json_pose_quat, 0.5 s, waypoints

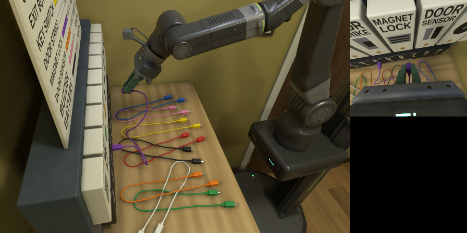R 679 -127 191, 56 -11 -82, -16 -99 2, 13. Camera 746 486 643, -26 -69 -68, -96 29 7
{"arm": {"position": [0.679, -0.127, 0.191], "rotation": [0.033, 0.952, -0.075, 0.295], "gripper": 0.013}}

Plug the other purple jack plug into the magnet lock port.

{"arm": {"position": [0.704, -0.120, 0.197], "rotation": [0.012, 0.954, -0.036, 0.297], "gripper": 0.000}}
